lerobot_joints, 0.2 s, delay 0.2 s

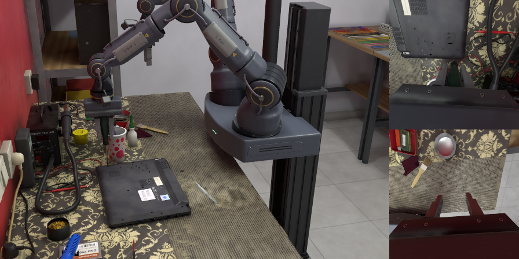R joints 64 4 44 111 -24 61 -10, 341 -379 233, 0 0 -100, 0 -100 0, 50. L joints -31 53 -29 79 4 55 100, 548 98 134, 0 0 -100, 100 1 0, 26. Torso joints 498. Base. Camera 588 1452 747, -22 -89 -41, -97 23 1
{"right_j1.pos": 64.0, "right_j2.pos": 3.6, "right_j3.pos": 43.9, "right_j4.pos": 111.5, "right_j5.pos": -24.2, "right_j6.pos": 60.9, "right_j7.pos": -9.6, "right_grip.pos": 46, "left_j1.pos": -30.7, "left_j2.pos": 53.2, "left_j3.pos": -28.7, "left_j4.pos": 79.4, "left_j5.pos": 3.6, "left_j6.pos": 55.3, "left_j7.pos": 100.1, "left_grip.pos": 24, "t1.pos": 497.8, "forward.pos": 0.0, "left.pos": 0.0, "turn_left.pos": 0.0}

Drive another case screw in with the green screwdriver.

{"right_j1.pos": 64.0, "right_j2.pos": 3.6, "right_j3.pos": 43.9, "right_j4.pos": 111.5, "right_j5.pos": -24.2, "right_j6.pos": 60.9, "right_j7.pos": -9.6, "right_grip.pos": 46, "left_j1.pos": -30.5, "left_j2.pos": 53.4, "left_j3.pos": -28.6, "left_j4.pos": 79.4, "left_j5.pos": 3.6, "left_j6.pos": 55.1, "left_j7.pos": 100.0, "left_grip.pos": 0, "t1.pos": 497.8, "forward.pos": -0.1, "left.pos": 0.0, "turn_left.pos": 0.0}
